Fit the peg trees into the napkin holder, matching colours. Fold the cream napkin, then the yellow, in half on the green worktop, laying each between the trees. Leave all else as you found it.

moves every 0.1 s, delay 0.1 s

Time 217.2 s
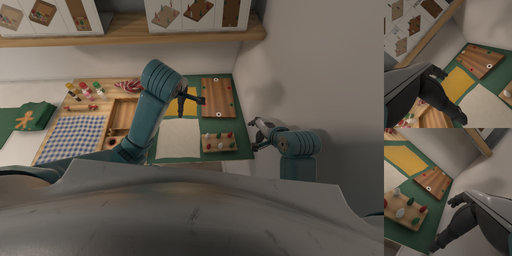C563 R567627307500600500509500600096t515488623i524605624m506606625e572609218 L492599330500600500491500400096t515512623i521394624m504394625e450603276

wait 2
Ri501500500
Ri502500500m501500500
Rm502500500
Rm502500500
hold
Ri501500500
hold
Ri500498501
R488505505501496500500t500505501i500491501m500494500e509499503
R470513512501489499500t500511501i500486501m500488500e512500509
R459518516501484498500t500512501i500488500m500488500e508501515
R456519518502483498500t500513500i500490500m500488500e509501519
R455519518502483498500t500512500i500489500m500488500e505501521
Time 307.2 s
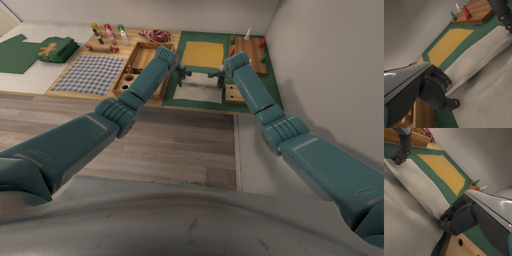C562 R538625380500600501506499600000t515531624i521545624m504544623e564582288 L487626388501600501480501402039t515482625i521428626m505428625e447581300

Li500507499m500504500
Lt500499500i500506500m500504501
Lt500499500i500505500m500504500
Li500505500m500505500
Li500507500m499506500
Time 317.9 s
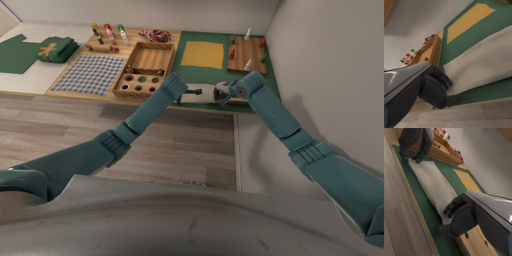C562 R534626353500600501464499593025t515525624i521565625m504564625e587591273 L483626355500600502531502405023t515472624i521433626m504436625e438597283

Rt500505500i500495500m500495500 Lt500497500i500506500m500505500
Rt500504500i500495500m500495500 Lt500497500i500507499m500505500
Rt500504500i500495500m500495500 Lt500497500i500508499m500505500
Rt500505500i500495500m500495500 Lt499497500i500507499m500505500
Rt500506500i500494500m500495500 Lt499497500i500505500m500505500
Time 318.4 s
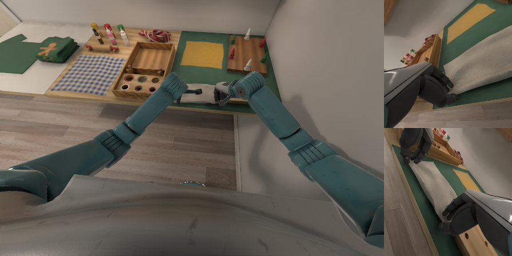C562 R534626353500600501464499593015t515529625i521560626m504558625e587591273 L483626355500600502531502405012t516468624i521440625m504442625e438597283

Rt500507500i500494500m500495500 Lt500496500i500505500m500505500
Rt500508500i500494500m500495500 L500503499t500496500i500505500m500505500
Rt500509499i500493499m500495500 Lt500496500i500506499m500505500
Rt500511499i500493499m500494500 Lt500496500i500507499m500505500
Rt500512499m500495500 Lt500496500m500504500
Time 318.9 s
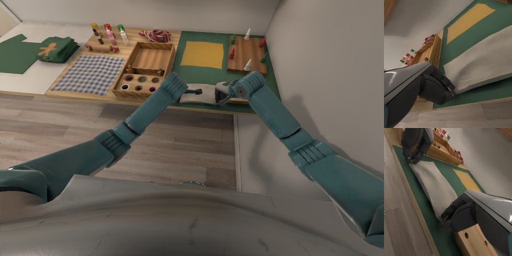C562 R534626353500600501464499593004t515532626i521551626m504551626e587591274 L483626355500600502531502405000t515463624i521447626m504450625e438597283

Rt500512499 Lt500495500i500505499m500501500
Rt501512498 Lt500494500i500504499
Rt501513496i500496499m501497499 Lt501496499i500501500m500502499
Rt502521493i499493497m501495497 Lt501490497i499505498m501506498
Rt502525491i498489495m501493496 Lt502483494i498510496m501508497
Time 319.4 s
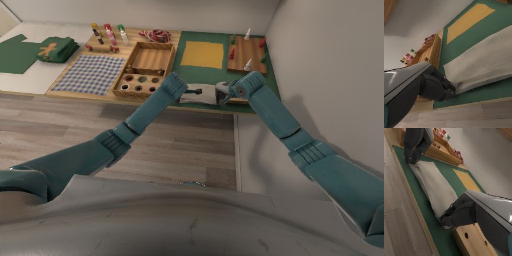C562 R534626353500600501464499593000t515540626i521547624m504548626e587591274 L483626355500600501530501405000t514462625i522451625m504450626e438597283

Lt503479492i498512495m501509496
Rt503522492
hold
hold
hold
R501503501t503519493i499489495m500496498 L499503499t503482494i501510496m500507497
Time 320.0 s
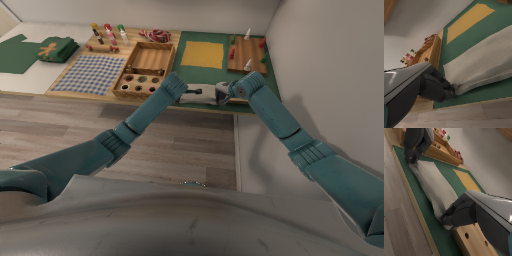C562 R534626353500600501464499593000t514542626i521548625m505545625e587591273 L483626355500600501530501405000t513462625i519452625m504451626e438597283

R501501501t503517494i499491496m500497498 L499502499t503484495i501508497
R501500501t503515495m500497499 L500500500t503486495m501506497
R501497500i500492497m500498499 L500497500i499503499
R501493500t503513496 L499493500t503488496
R500488500 L499488500m500505498
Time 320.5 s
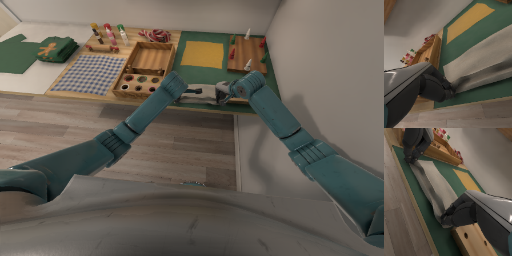C563 R534624352500600501464499593000t514542625i522548625m504546625e587591273 L483624355500600501530501405000t514461625i521454624m505451626e438597283

R500485500t502512496i498493497 L500485500t502489497
R500484500t502512496 L500484500i500504499
R500484500 L500484500
R500485500t502512496 L500486500
R500491500t502502499i501503501m500504500 L501491500
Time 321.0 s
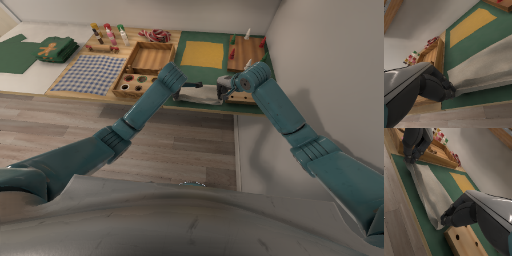C563 R534616352500600501464499593000t513541626i521547624m504546625e588588276 L483616355500600501530501405000t513460625i522454624m504452626e439595286

R500496500 L501495500
R500498500
hold
Rt502504499 Li499504499
Ri500501500
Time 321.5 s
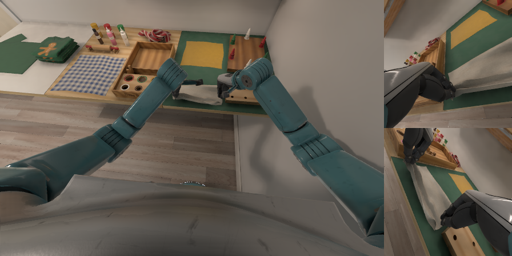C563 R534615352500600501464499593000t514540625i521549625m504550625e588588276 L483615355500600501530501405000t513460625i522453625m504452626e439595286

hold
Rt501503499i500502500
hold
hold
hold
hold
hold
Ri501503501
hold
hold
Ri500502500
Rt501503499
hold
hold
hold
hold
hold
hold
hold
hold
hold
Rt501503499
Ri501503501
hold
Ri501503500
Rt501503499
Ri500502500
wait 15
Rt501503499
hold
hold
hold
hold
hold
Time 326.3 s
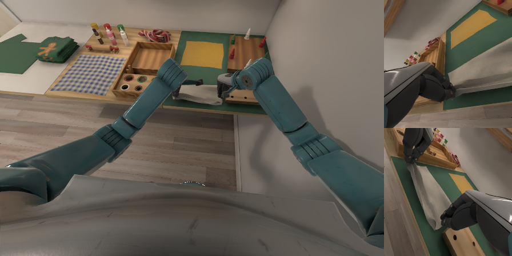C563 R534615352500600501464499593000t513540624i522549625m504550625e588588276 L483615355500600501530501405000t513460625i522454624m504452626e439595286

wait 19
Ri501503501
hold
Ri501503500
hold
hold
hold
hold
hold
Ri500503500
hold
hold
hold
Ri501503500
Ri501503500
Ri501503500
hold
Ri500503500
Ri500503500
hold
hold
hold
Ri501503500
Ri501503500
hold
hold
Ri500503500
Ri500503500
hold
hold
Ri501503500
Ri501503500
hold
hold
Ri500503500
hold
hold
hold
Ri501503500
Ri501503500
hold
hold
hold
Ri500503500
hold
hold
hold
Ri501503500
Ri501503500
Ri501503500
hold
Ri500503500
Ri500503500
hold
hold
hold
hold
Ri501503500
Ri501503500
hold
hold
Ri500503500
Ri500503500
hold
hold
Ri501503500
Ri501503500
hold
hold
Ri500503500
Ri500503500
hold
hold
Ri501503500
Ri501503500
hold
hold
Ri500503500
Ri500503500
hold
hold
Ri501503500 L500505501
Ri501503500 L500511501
L500515501e496502497
L500516500
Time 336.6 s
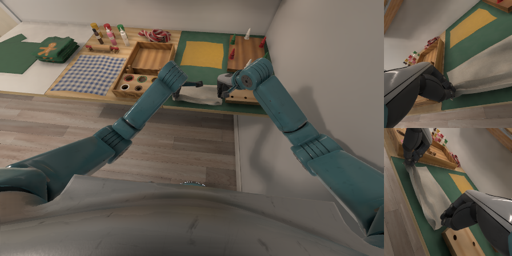C563 R534615352500600501464499593000t513540624i522548625m504550625e588588276 L483620355500600501530501405000t513460625i522454624m504452626e438595285

Ri500503500 L500516500
Ri500503500 L500515501
L500510501
L500504500
Ri501503500 L500501500
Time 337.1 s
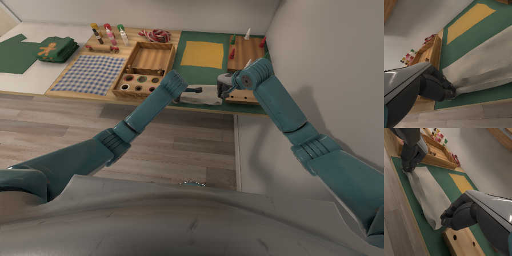C563 R534615352500600501464499593000t513540624i522548625m504550625e588588276 L483625355500600501530501405000t513460625i522454624m504452626e438597284

Ri501503500
hold
hold
Ri500503500
Ri500503500
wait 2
Ri501503500
Ri501503500
hold
Lt502491497i499502499m501503498
Rt501498499i501508501m500504500 Lt502498499i500494502m500496499
Rt500492500i501512501m500509500 Lt502508500i501486502m500485501
Rt500490500i501516502m500510500 Lt502512500i501482502m500485500
Rt500492500i500511499 Lt501512500i500483500m500487499
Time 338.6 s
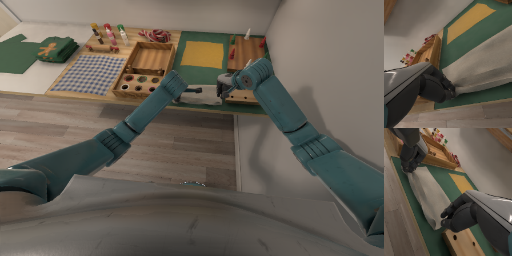C563 R534615352500600501464499593013t513533624i523561627m504559625e588588276 L483625355500600501530501405015t515468625i522440626m504438626e438597284

Rt501497500i499505499 Lt500507500i499487499
Ri499500499 Li498491498
hold
R500501503499500500500 L500498500i500501500
R501503511495502499500t501501500 L500491500i501504501
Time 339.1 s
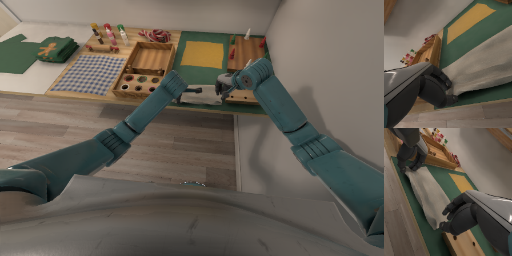C562 R534615354500600499465501594016t514531624i522563626m504561625e587588277 L483624355500600501530501405026t515473625i521430625m504433625e438597284

R502504517492503497500i499499500 L501486502499500500500
R502504519492503497500 L502486508496501499500
R503504517493503497500 L503489515493503498500e505485518
R502503512494502498500 L504492523489505497500e505477526
R501502507 L504495523489505497500e505475526
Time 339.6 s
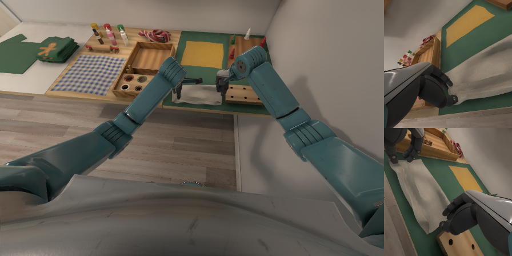C563 R536617361504599486469515594015t515532624i521562626m504561625e580581286 L484618362503599488525488404025t515473625i521433625m504433625e440590292

R500502504499500499500 L503498514493503498500e503485515
L501500504498501499500
R500501500
hold
hold
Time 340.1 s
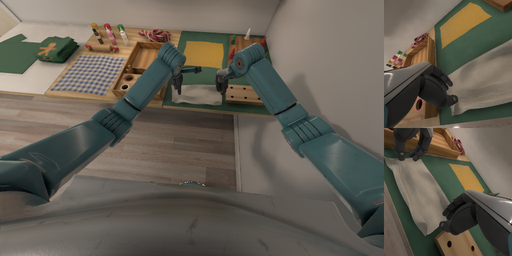C563 R536618362505599485469515594015t515532624i521562626m504561625e579581286 L485618364504599485524484404025t515473625i521433625m504433625e441586296

hold
R500506500 L500507501t500495500i500504500m500504500
R500513501 L500513502
R499515501 L500514503i500504500m500504500
R499513501 L500511502t501492498i500504499m500502499
R499510500 L500509501t500499500i500502500m500501500
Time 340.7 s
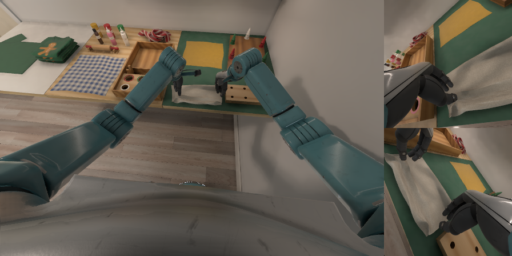C563 R536623362505599485470515594015t515532624i521562626m504561625e578582286 L485623365504599485524484404014t515467624i521438625m504438625e441587295

R500508500 L500508500
R500505500 L500505500
hold
Li500499500
hold
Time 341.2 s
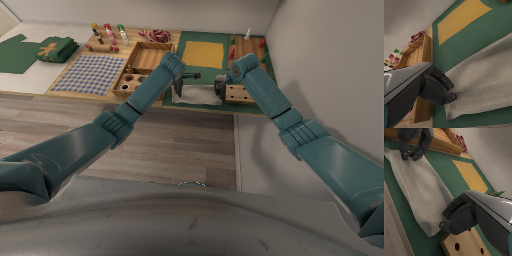C562 R536625362505599486469515594014t515532624i521561625m504561625e578583285 L485625365504599485524484404014t515468625i521439625m504438625e442588294

L500501500
R500501503 L499501502
R499501507 L498501505500499500500i500499501
R499501511500499500500 L498501509
R498501513 L498501511500499500500i500498501
R498500515500499500500 L497501512500499500500
R497500515500499500500 L497501513500499500500i500496501
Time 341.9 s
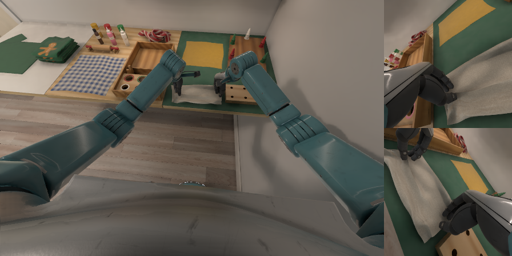C562 R535625368505599485468516594014t515532624i521560625m504561625e574580289 L484625370504599485525484404013t515468625i521441625m504439625e443585296

R497500515500499500500i501503500 L497501512500499500500
R498501514500499500500i501503500 L497501512500498500500i500495501
R498500515500499500500i501503501 L497501512
R498500515500499500500 L497501512500499500500
R497501514500498500500i500502501 L497502512500499500500i500495501
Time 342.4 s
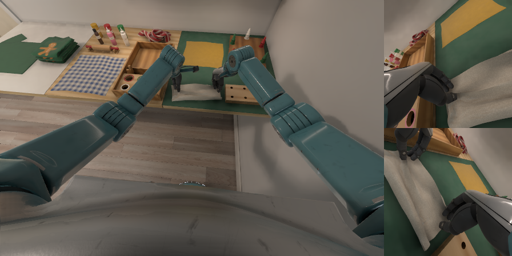C562 R533625376505599485466516593014t515532624i522561625m504561625e567573294 L482625376504599485527484405014t515468625i521440625m504439625e445581300

R498501513 L497502511
R499501510 L498501508500499500500
R499500506i500504501 L499501505
R500496502 L500496502i501495502
R500490500i499503501 L500490500
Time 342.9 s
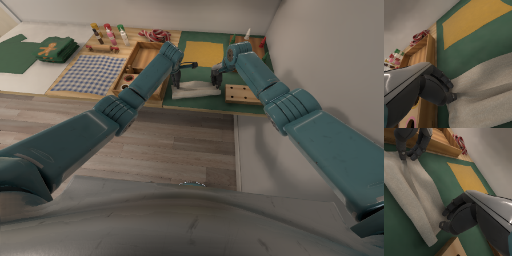C563 R533625379506599485465516592015t515532624i522563626m504561625e562568297 L481625379505599485528484405015t515468625i521436626m504439625e447579301

R500485500i499500500 L500485500i501499500
R500484500i500498499 L500484500i500503499
R500489500 L500490500i499504499
hold
hold
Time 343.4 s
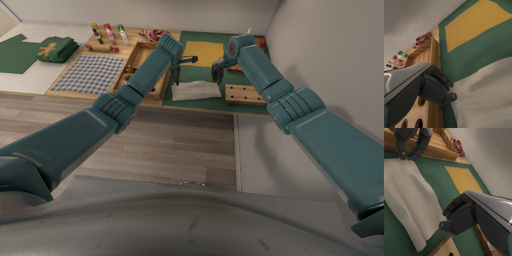C563 R533619379506599485465516592015t515532624i521562625m504561625e564567297 L481619379505599485528484405014t515468625i521439626m504438625e446578302

hold
R500500489503500501500t500494500i500506500m500507500 L500499489503500501500t500505500i500495500m500495501
R500499477505500502500t500488500i500512500m500513500 L500499477505500502500t500511500i500489500m500489501
R501499470505500502500t500485500i500515500m500516500e533530477 L500499471505500502500t500515500i500485500m500485500
R501499471505501502500 L501498472505500501500t500512500i500488500e484518484
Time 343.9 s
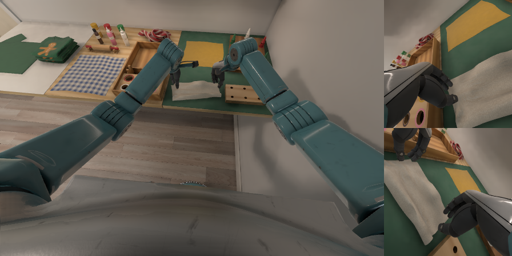C562 R533618372504600491465509593037t515521624i521573625m504573625e574577291 L481619372503600491529490405034t515477625i521428626m504428626e442585297

R500500471505501502500 L500500472505500501500e484516484
R500499471505500502500 L500500472505500502500
R500498472505500502500 L500499473505500502500m500499500
R500499474504500502500 L500499476504500502500
R500501484 L500501485502500501500
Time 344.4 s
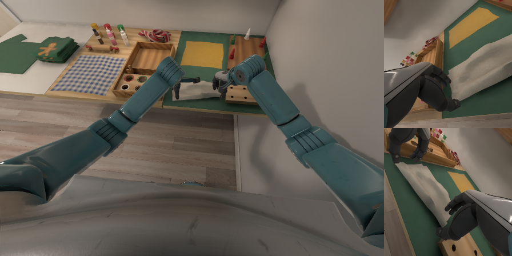C562 R533618356500600501466499594048t515516624i521578625m504578625e585587279 L482618357500600501529501404048t515484625i521422626m504422625e435593289

R500502495500500501500 L500502495
hold
R500501500500500500500 L500501500500500500500
hold
hold
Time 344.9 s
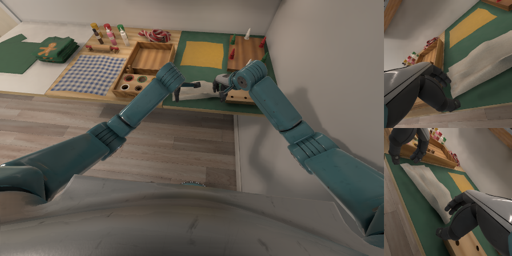C562 R533618356499600502466498594048t515516624i521578625m504578625e586588277 L482619356500600501529501404048t515484625i521422626m504422625e434593288

R500499509500494500500 L500500504500493500500
R500499516500488500500 L501501507500487500500
R500503516500488500500 L501505507500488500500
R500508512500491500500 L500510504500491500500
R499511506500495500500 L500513502
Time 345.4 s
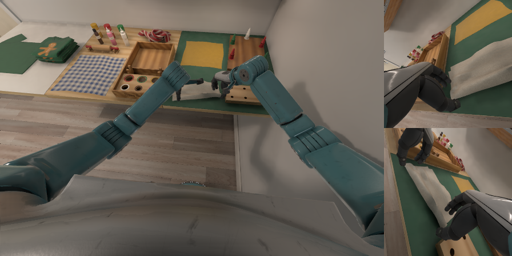C563 R533620362499600501451499587048t515516624i521578625m504578625e585584281 L482622359500600501545501411048t515484625i521422626m504422625e440593288

R500514502 L500514501
R500513500 L500513500
R500510500 L500511500
R500506500 L500506500
hold
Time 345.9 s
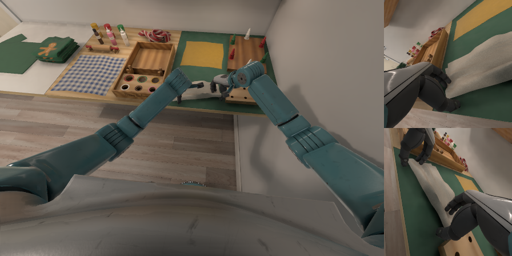C562 R533626362499600501450499587048t515516624i521578625m504578625e584586281 L482626359500600502545501411048t515485625i521422626m504422625e440594287

hold
R500500500 Li501500500
Rt500503500i500498500m500498500 Lt501496500i501503500m500503500
Rt500505500i500495500m500495500 Lt500494500i500505500m500505500
Rt500505500 Li500505500m500505500
Rt500504500i500496500m500496500 Li500506500m500505500
Rt500504500i500496500m500496500 Lt501493500i500506500m500505500
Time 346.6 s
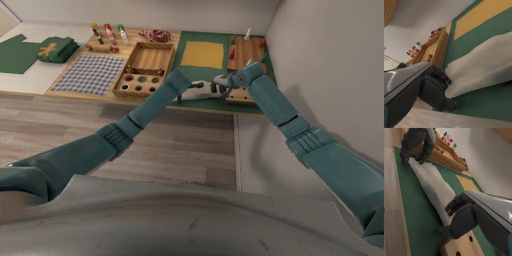C562 R533625362499600501450499587037t515521624i521572625m504573625e584586281 L482626359500600501545501411041t514483625i521427626m504428625e440594287

Ri500496500m500496500 Li500506500m500505500
Rt500503500i500496500m500496500 Lt501493499i500507499m500505500
Rt500503500i500496500m500496500 Lt501492499i500507499m500505500
Rt500504500i500496500m500496500 Lt501492499i500506500m500505500
Rt500504500i500496500m500496500 Li500504500m500505500
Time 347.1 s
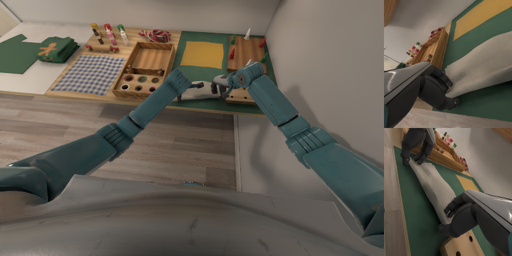C562 R533625362499600501450499587025t515526624i521566625m504566625e584586281 L482626359500600501545501411027t515478625i521436625m504436625e440594287

Rt500504500i500496500m500496500 Lt500493500i500505500m500505500
Rt500504500i500496500m500496500 Lt500495500i500505500m500505500
Rt500504500i500496500m500496500 Lt500494500i500505500m500505500
Rt500504500i500496500m500496500 Lt500493500i500506500m500506500
Rt500504500i500496500m500496500 Lt500492500i500506500m500506500
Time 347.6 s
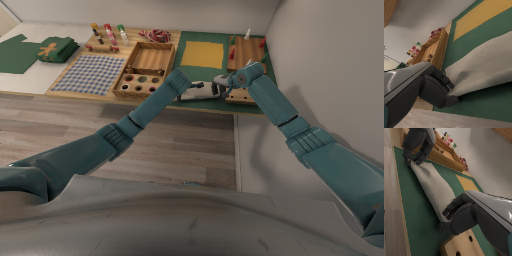C562 R533625362499600501450499587014t515531624i521560625m504561625e584586281 L482626359500600502545501411017t515474625i521442626m504443626e440594287

Rt500504500i500496500m500495500 L499503500t500491499i500506500m500506500
Rt500504500i500496500m500495500 Lt500489499i500507500m500506500
Rt500504500i500496500m500495500 Lt500489499i500507499m500506500
Rt500504500i500495500m500495500 Lt500491499i500507498
Rt500504500i500495500m500495500 Lt500490499
